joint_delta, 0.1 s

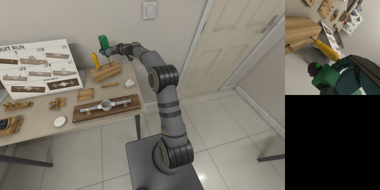R joints 3 42 9 66 -94 -51 -8, 699 186 197, 92 34 -20, -34 94 0, 36, tips 12 15 104, 20 63 105, 6 64 105. Torso joints 463. Base. Head -16 53. Camera 12 139 577, 58 -16 -80, -27 -96 0

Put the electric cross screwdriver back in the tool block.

R508523511530531503434485t501525493i498487497m499489497 B500500500 E499500
